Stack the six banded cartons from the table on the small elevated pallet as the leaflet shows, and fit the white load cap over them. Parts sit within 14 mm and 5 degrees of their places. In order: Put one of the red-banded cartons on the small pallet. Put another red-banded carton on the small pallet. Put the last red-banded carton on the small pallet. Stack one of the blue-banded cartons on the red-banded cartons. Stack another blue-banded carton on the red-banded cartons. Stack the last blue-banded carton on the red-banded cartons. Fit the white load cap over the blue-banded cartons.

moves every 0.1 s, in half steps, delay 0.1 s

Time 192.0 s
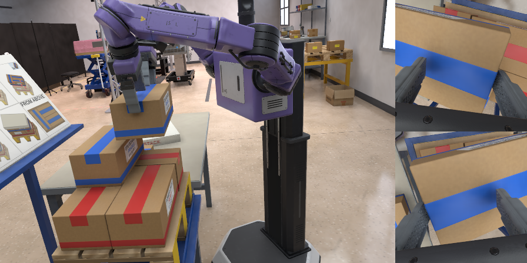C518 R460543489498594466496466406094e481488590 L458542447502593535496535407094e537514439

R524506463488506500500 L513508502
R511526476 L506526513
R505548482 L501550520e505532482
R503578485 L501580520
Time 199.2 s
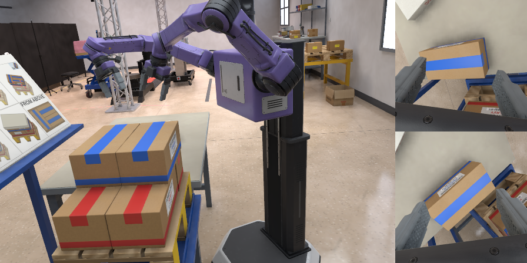C518 R404560584533592480579461453094e458516638 L448561558467592520579539453094e518491483

B489500487
B477501473
R507496507 L506496506 B465501459
L509494511499502502500 B455502448
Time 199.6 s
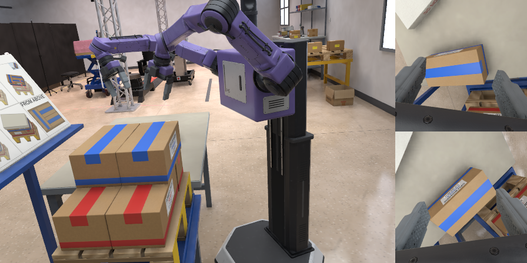C518 R413561597532592478576461447094e471516647 L455561568469592522576539447094e521492489

R509496508 B446503438
R505498503 B439504429
B435504426
R504496501500500500500 B434504424
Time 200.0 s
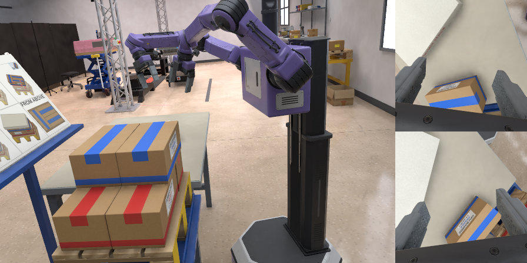C518 R447561633527592472564461434094e514516670 L482561596473592528563539433094e530492505

B435504425
R501498498 L501500498 B439504428
B445504435
B453503445
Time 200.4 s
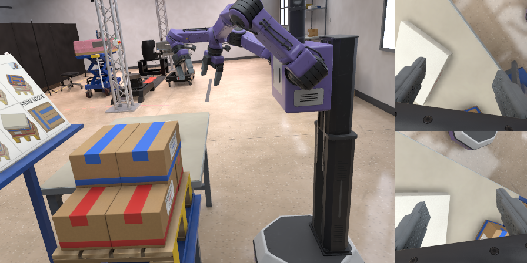C518 R491560662520592467549461422094e562516684 L517560618480592533547539421094e544492520

R495502497 L495502497 B462502458
R493502496 L493502496 B474501472
R492502494 L492502494 B486501485
R489504495 B499501492
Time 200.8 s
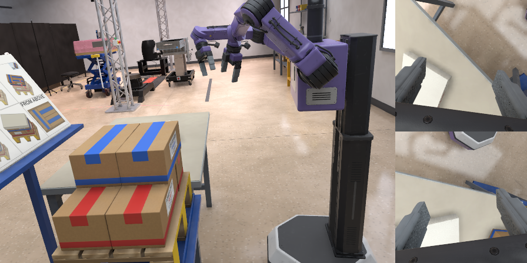C518 R512560671517592465541461417094e585516687 L534560625482592535540539417094e551492525

L491502496 B513501486
B526500473
R495504504 L495502504 B537499457
B547498446
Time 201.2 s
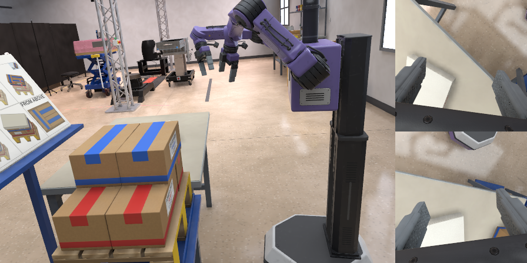C518 R508560679515592465536462415094e583516691 L528560632485592536535539415094e540492531

R500502507 B556497439
R499502504 B562496433
B566496429
L499502502 B567496429
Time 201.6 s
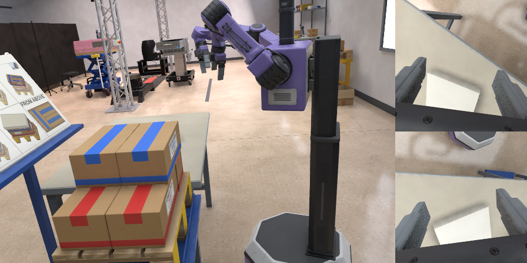C518 R506560707508592462520461410094e582516705 L517560657492592538519539410094e510492555

B566496430
B562496433
B556496441
B547497450
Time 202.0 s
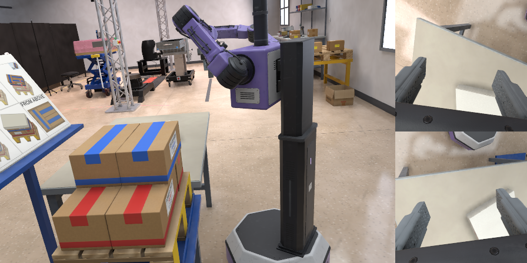C518 R510561736501592461502461408094e584516718 L511561685499592539501539408094e485492585

B537498462
R502496494 B526498475
L502496494 B513499488
R500496493 L500496493
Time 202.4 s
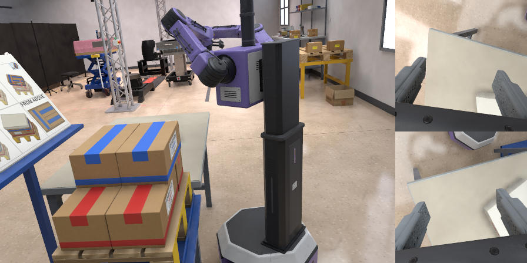C518 R513561748498592461494461408094e586516724 L510561697503592538493538408094e475492600

hold
hold
hold
R498502503
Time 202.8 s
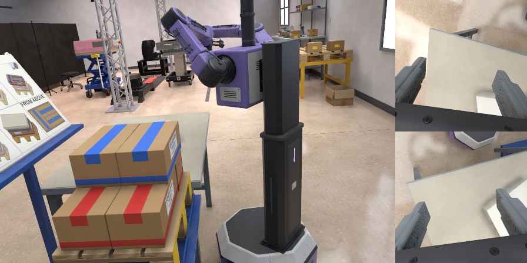C518 R513560747498592461495461408094e585516724 L509560696502592539494539408094e475492600

hold
hold
hold
hold
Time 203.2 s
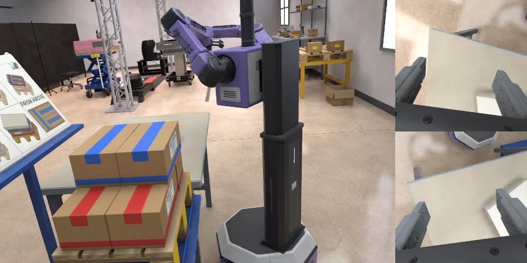C518 R513560747498592461495461408094e585516724 L509560696502592539494539408094e475492600

hold
hold
B500500502
B501500507
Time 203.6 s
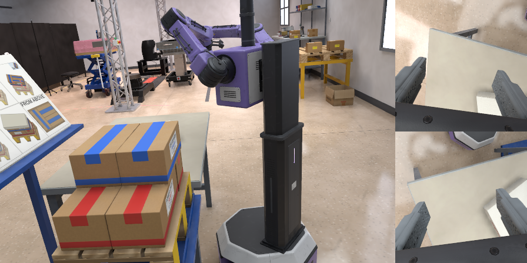C518 R512560747498592461495461408094e585516724 L509560696502592539494539408094e475492600

B503500515
B504500523
R496500499 L496500499 B505500531
B506500537
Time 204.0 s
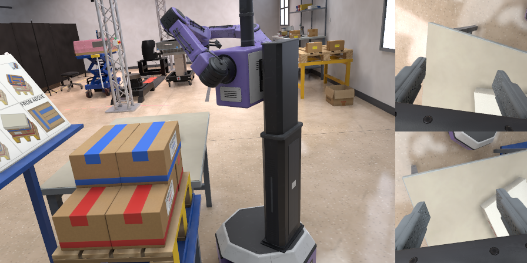C518 R503560745500592461500461408094e577516726 L503560694500592539499539408094e474492595

B507500543
R498500499 B508500550
R498500499 L498500499 B510500556
R497500498 B511501561
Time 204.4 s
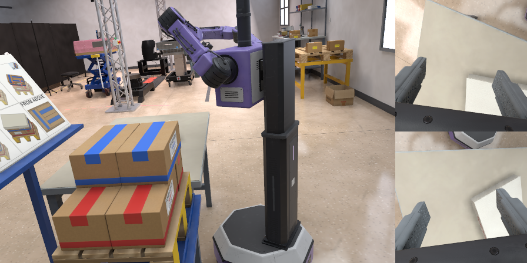C518 R481560736505592462513461409094e556516728 L488560686495592538512539409094e473491585

B511501566
B512501571
B513501575
R499500497 B513501579
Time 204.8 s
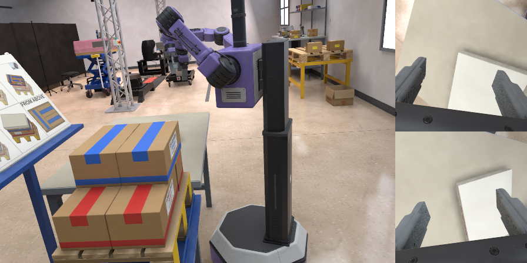C518 R451560720513592463531461413094e527516727 L468560672487592537530539413094e474492570

L499500497 B514501583
L499500497 B515501585
B515501587
B515501589
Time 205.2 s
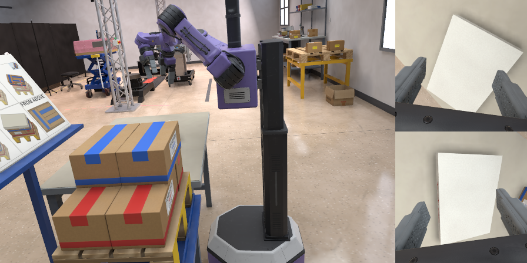C518 R421561692521592468551461423094e493516717 L449561650479592533550539422094e479491552

R501498498 B515501590
B515501590
B515502590
B515502589
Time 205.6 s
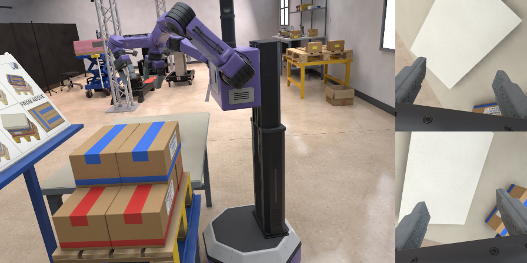C518 R397560656529592474569461438094e460516699 L435560622471592526568539438094e489492535

B515502586
B514501583
B514501580
B513501577
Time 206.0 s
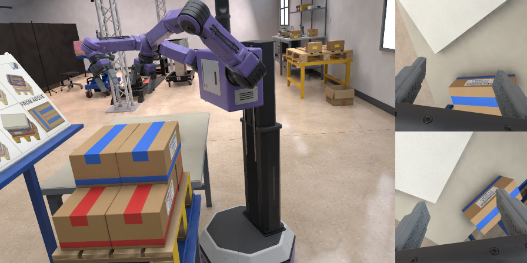C518 R383560617534592482581461457094e434516674 L428561593466592519581539456094e502492522

B513501574
B512501569
B511501564
B510501558
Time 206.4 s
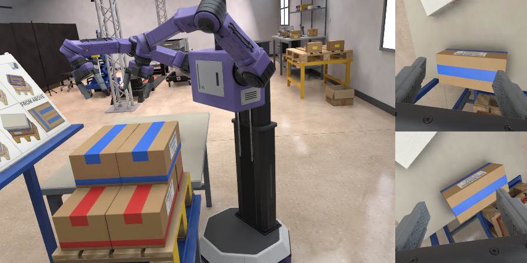C518 R379560583537592489588461474094e418516648 L428561569463592511588539473094e515492514

R502498504 B509501552
B508501545
L501500503 B507501539
B506501533
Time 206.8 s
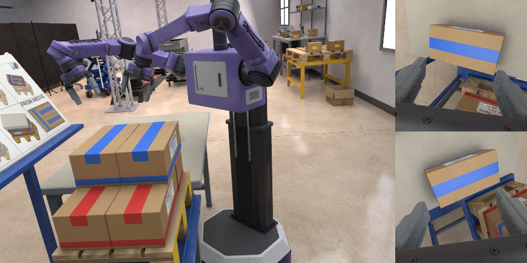C518 R381560560538592495591461487094e410516630 L431560552462592506591539486094e524492510

R499500502 B504501526
B503501519
R499500504 L501498503 B502501512
hold
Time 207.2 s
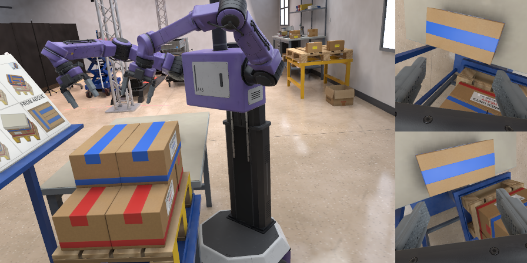C518 R383560549539592497592461492094e407516621 L433560545461592504592539491094e529491509

hold
L499500502
hold
L500500500
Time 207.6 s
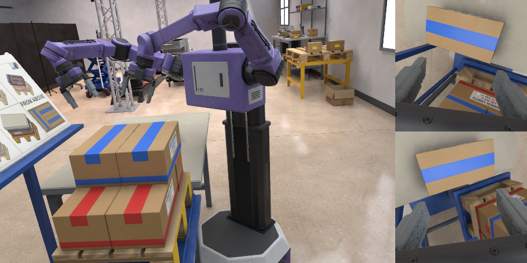C518 R383560550539592497592461492094e407516622 L433560545461592503592539491094e529491509

hold
hold
hold
R499510504 L499510502 B500500500
R498524506500502500500 L496524502500502500500
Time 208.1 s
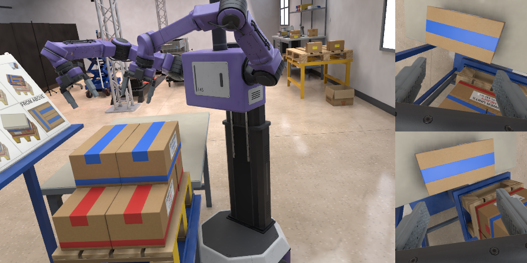C518 R383561550539592497592461492094e407516622 L433561545461592503592539491094e529491509

R497550508 L495550504
R496574507 L495574504
R497602505 L498602503e469524499
R498622503 L499622502e462530499
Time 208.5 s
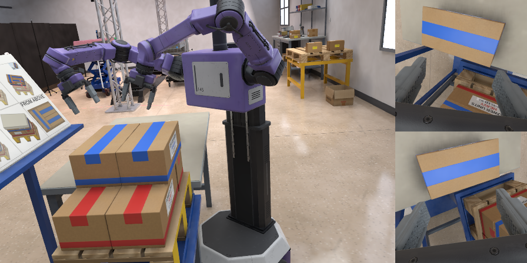C518 R382571551539592497592461492094e406519624 L432571546462592504592539491094e525494509

R500634500 L500634500e457534503
R500636500 L501636498e453534510
R500626500 L503626499e454534515
R499610502 L502610501e457532517
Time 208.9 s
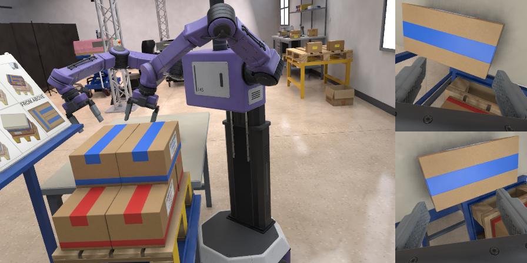C518 R382592551539592497592461492094e403527624 L432592546462592504592539491094e518499510

R499584502 L502584501e467526517
R502558501 L502558501e477518513
R502532501 L503532499
hold
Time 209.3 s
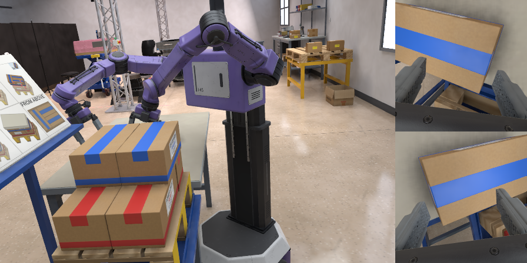C518 R382603551539592497592461492094e402532623 L432603546461592504592539490094e513503513

R500504500
hold
L500500500
hold
R501502498 L498502499
R502506497 L498508499
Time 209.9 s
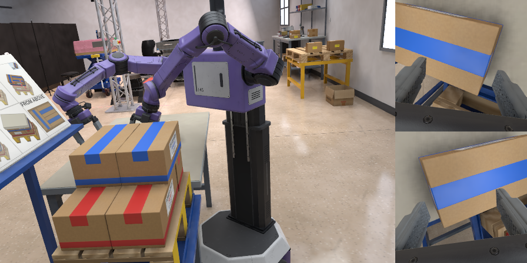C518 R382604551539592497592461492094e402532623 L432604546461592504592539491094e513503513

R504518498 L497518498
R504532498 L497532498
R506546499 L494544498
R508554498 L490554501
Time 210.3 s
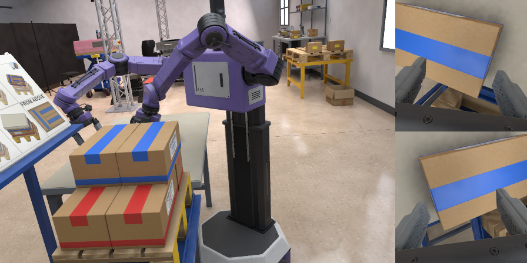C518 R383608551539592497592461491094e402533622 L432608546461592504592539490094e511505514

R511554498 L489556502e472530513
R513548499 L489550502e475530510
R510536499 L490536501e481524507
R510522499 L493522500e487516506
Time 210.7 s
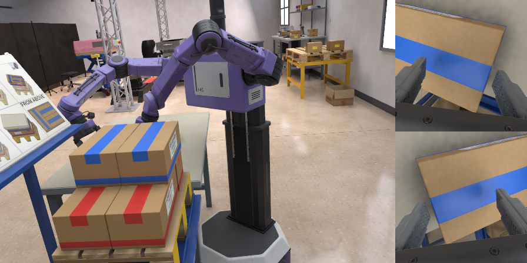C518 R384616550539592497592461492094e402536621 L430616546462592504592539491094e507509516

R513512499 L490512501e491512503
R520504499 L482504502e491514499
R523502498e498502511 L479502503e491516499
R523500498 L479500503e494514498
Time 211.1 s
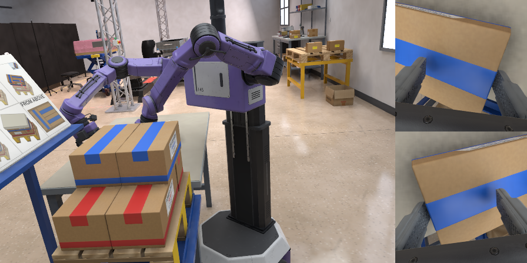C518 R386618550538593496592462491094e401536622 L428618546463593503592538490094e505512516

R524500497 L477498502e494512501
Le496508502
hold
hold
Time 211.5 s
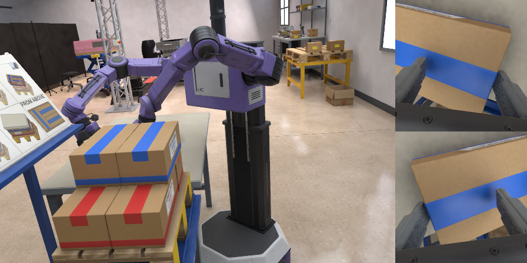C518 R386618550535594497593465491094e401536623 L428618546465594503593535490094e505514515

L480496501502500511500
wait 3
R519488496 L480486501
R519474496 L482472502
R519448496 L482444502
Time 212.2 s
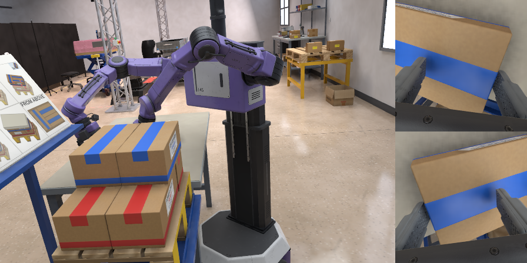C518 R386617550535594497593465491094e402536623 L428618546465594503593535490094e505513515

R521422497 L483414501e528462487
R521394497 L484386499e538454482
R521374497 L484366499e545450479
R519364496 L483356501e548450481
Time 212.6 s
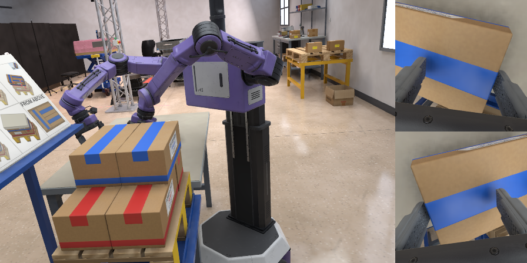C518 R386605551535594497593465491094e402530625 L428606546465594503593535490094e510507513

R519358496 L483350501e548452486
R519358496 L483350501e545456489
R520356494 L483348501e543458493
R520356494 L484348502e541462496
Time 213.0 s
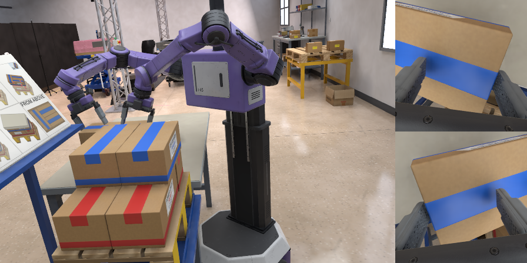C518 R386583551535594497593465490094e405522627 L428584546465594503593535490094e518500511

R520356494 L484348502e538466501
R520356494 L484350502e533468505
R520358494 L484352502e528472509
R520370494 L484364502e522476510
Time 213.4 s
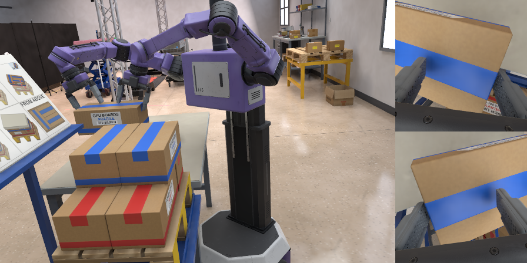C518 R386561551535594498593465490094e408513625 L428562546465594503593535490094e523494511

R520388494 L486382500e518480509
R524416492497500491500 L488412497e515486503
R529442488497502491500 L492438490502504511500
R541466481497508491500 L505462474503510509500
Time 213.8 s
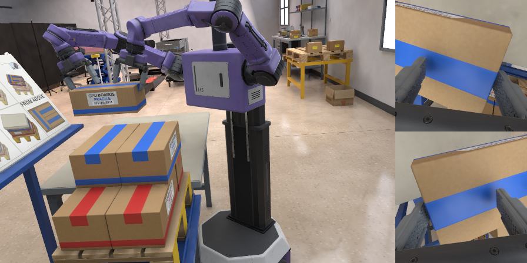C518 R386545551535594498593465490094e411508622 L428545546465594503593535490094e525492513

R555482471495516489500 L515478455503516509500
R571492461495524489500 L531490434503526509500
R587494452497532491500 L542492418503532509500e559528414
R596496446497536491500 L549494408503536509500e563538408
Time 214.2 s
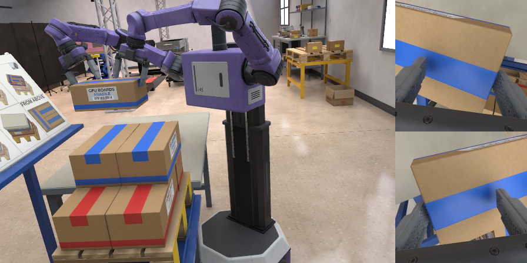C518 R391542547534594493592465481094e412505624 L432543538466594507592535480094e532493504

R602494443497538491500e509488515 L551494404503538509500e566546411
R603494441495540489500e508486513 L551494404503540509500e565548420
R605494442494540491500e512484508 L550496406503540509500e562550428
R606494441494540491500e515478503 L548496409504540508500e556550436
